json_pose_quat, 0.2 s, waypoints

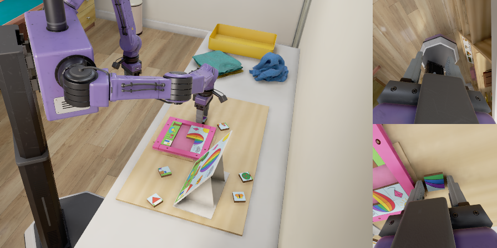R 583 -65 830, 0 0 -100, 73 68 0, 51. L 353 216 867, 0 0 -100, 26 -97 0, 51. Base. Camera -46 -1173 1781, 35 70 -62, 91 -40 7
{"right": {"position": [0.583, -0.065, 0.830], "rotation": [0.001, -0.401, -0.916, 0.000], "gripper": 0.051}, "left": {"position": [0.353, 0.216, 0.867], "rotation": [0.000, 0.992, 0.129, 0.001], "gripper": 0.051}, "base": [0.000, 0.000, 0.000]}

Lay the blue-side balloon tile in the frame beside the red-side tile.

{"right": {"position": [0.583, -0.065, 0.827], "rotation": [0.000, -0.401, -0.916, 0.000]}}
